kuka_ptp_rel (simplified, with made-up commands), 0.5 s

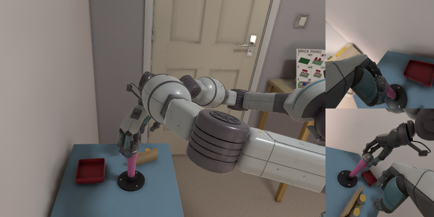R joints 73 55 -34 119 52 -62 9, 756 -231 166, 38 0 -92, 76 58 31, 39, tips 21 28 153, 33 88 155, 9 88 154. L joints 132 5 -103 77 81 -109 138, 797 -74 176, 1 -1 -100, -33 -94 1, 49, tips 22 -23 153, 30 -92 154, 6 -92 154. Torso joints 411. Camera 648 692 781, 4 -87 -48, -99 -9 6

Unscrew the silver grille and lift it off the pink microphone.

R: PTP_REL {A1 0.28, A2 0.14, A3 0.21, A4 0.25, A5 0.20, A6 -0.23, A7 0.09}
L: PTP_REL {A1 2.55, A2 -6.51, A3 -7.93, A4 -14.53, A5 20.64, A6 -3.80, A7 21.76}
L: GRIP(50.7)
L: SET_thumb({thumb_x -0.8, thumb_y 10.5, thumb_z 1.0})
L: SET_index({index_x 0.9, index_y -8.4, index_z 1.1})
L: SET_middle({middle_x -0.4, middle_y -3.1, middle_z 0.9})
SET_torso({t1 -2.5})
